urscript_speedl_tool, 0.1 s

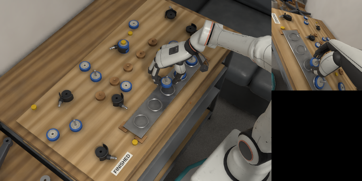R 121 1114 841, 0 100 0, -100 0 10, 42, tips 21 34 177, 34 97 178, 9 98 178, -14 60 79, -31 59 72. Base. Camera 1190, 0 82 58, 100 1 0

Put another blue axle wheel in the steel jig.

speedl(in_tool([0.042, -0.026, 0.042, 0.00, 0.00, 0.00]), a=5)
rq_move(204)
set_thumb([0.000, 0.000, 0.000])
set_index([0.000, 0.000, 0.000])
set_middle([0.000, 0.000, 0.000])
set_ring([0.000, 0.000, 0.000])
set_little([0.000, 0.000, 0.000])
set_base([0.000, 0.000, 0.00])
